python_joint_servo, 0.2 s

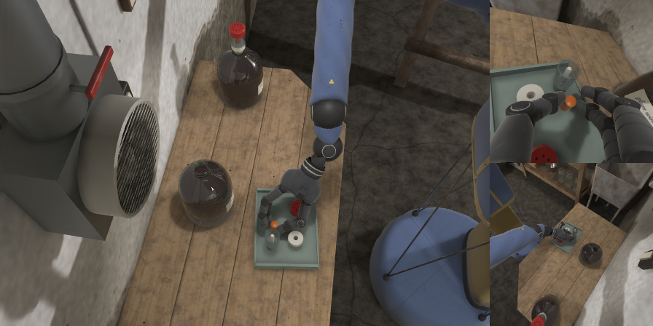R joints 103 13 -125 118 -18 -32 -171, 678 239 858, 40 61 -68, 91 -29 28, 20, tips 0 -21 177, 15 26 178, -15 16 179. Torso joints 640. Base. Camera 613 745 2057, 14 -49 -86, -98 -20 -4
arm.servo_j([1.803, 0.227, -2.174, 2.057, -0.307, -0.565, -2.990])
arm.gripper.move(0.020)
arm.move_thumb(0.000, -0.021, 0.177)
arm.move_index(0.015, 0.026, 0.178)
arm.move_middle(-0.015, 0.016, 0.179)
torso.move(0.640)
base.move(0.000, 0.000, 0.000)

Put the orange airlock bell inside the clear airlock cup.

arm.servo_j([1.803, 0.226, -2.174, 2.057, -0.308, -0.566, -2.988])
arm.gripper.move(0.005)
arm.move_thumb(0.000, -0.018, 0.176)
arm.move_middle(-0.015, 0.010, 0.178)
